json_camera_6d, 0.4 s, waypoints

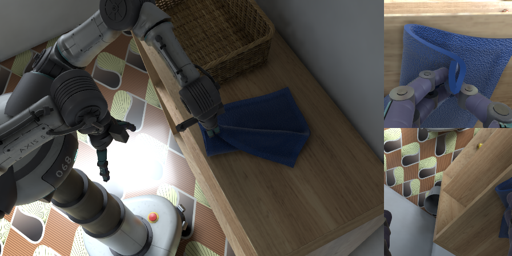R -129 40 698, 14 46 88, 33 -86 40, 83, tips 0 -50 96, 8 49 97, -8 49 97. L 44 -1 910, 17 34 93, -36 -85 38, 0, tips 0 6 96, 8 -4 98, -8 -2 98. Camera 1871, -14 -46 -88
{"right": {"position": [-0.129, 0.040, 0.698], "rotation": [-0.934, -0.234, 0.271, 0.329, -0.857, 0.396], "gripper": 0.083, "thumb": [0.000, -0.050, 0.096], "index": [0.008, 0.049, 0.097], "middle": [-0.008, 0.049, 0.097]}, "left": {"position": [0.044, -0.001, 0.910], "rotation": [-0.917, 0.397, 0.025, -0.359, -0.854, 0.377], "gripper": 0.000, "thumb": [0.000, 0.006, 0.096], "index": [0.008, -0.004, 0.098], "middle": [-0.008, -0.002, 0.098]}}

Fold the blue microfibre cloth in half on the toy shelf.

{"right": {"position": [-0.129, 0.040, 0.698], "rotation": [-0.934, -0.233, 0.272, 0.329, -0.857, 0.396], "gripper": 0.083, "thumb": [0.000, -0.050, 0.096], "index": [0.008, 0.049, 0.097], "middle": [-0.008, 0.049, 0.097]}, "left": {"position": [0.025, -0.019, 0.962], "rotation": [-0.958, 0.283, -0.037, -0.280, -0.911, 0.304], "gripper": 0.000, "thumb": [0.000, -0.009, 0.088], "index": [0.008, 0.010, 0.091], "middle": [-0.008, 0.013, 0.090]}}
